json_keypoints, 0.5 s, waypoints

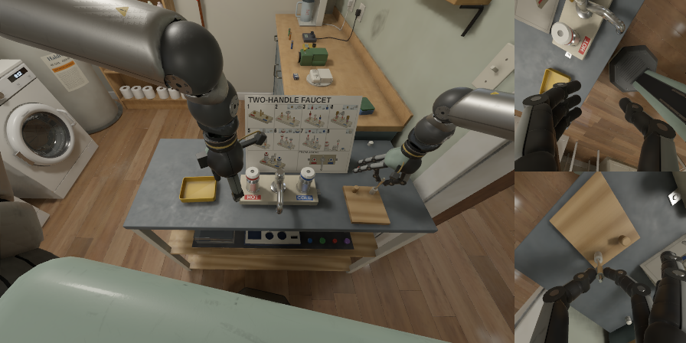R 596 -337 103, 2 5 -100, 43 90 5, 8, tips 0 -14 145, 23 90 139, 0 11 147, -23 92 138. L 383 130 261, 1 -1 -100, -81 -59 0, 58, tips 0 38 145, 23 -37 147, 0 -37 147, -23 -36 146. Base. Head 11 53. Camera 128 13 677, 59 12 -80, 19 -98 0
{"right": {"points": [593.8, -342.2, 223.0, 589.7, -349.1, 102.5, 601.5, -324.2, 103.9], "thumb": [0.0, -14.2, 144.5], "index": [23.0, 90.1, 138.8], "middle": [0.0, 11.2, 146.5], "ring": [-23.0, 92.1, 137.9]}, "left": {"points": [381.8, 130.9, 380.7, 351.5, 107.3, 260.6, 414.2, 153.0, 260.8], "thumb": [0.0, 38.2, 144.7], "index": [23.0, -36.9, 146.9], "middle": [0.0, -37.0, 146.6], "ring": [-23.0, -36.0, 146.0]}, "base": [0.0, 0.0, 0.000], "head": [0.193, 0.926]}

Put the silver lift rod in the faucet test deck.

{"right": {"points": [605.2, -334.8, 264.0, 602.7, -338.1, 143.7, 611.2, -320.0, 144.7], "thumb": [0.0, -5.3, 141.6], "index": [23.0, 79.5, 144.7], "middle": [0.0, -1.6, 140.9], "ring": [-23.0, 84.9, 141.9]}, "left": {"points": [381.8, 130.8, 380.7, 351.6, 107.2, 260.5, 414.3, 152.9, 260.8], "thumb": [0.0, 38.9, 144.6], "index": [23.0, -36.8, 146.9], "middle": [0.0, -36.7, 146.5], "ring": [-23.0, -36.7, 146.0]}}
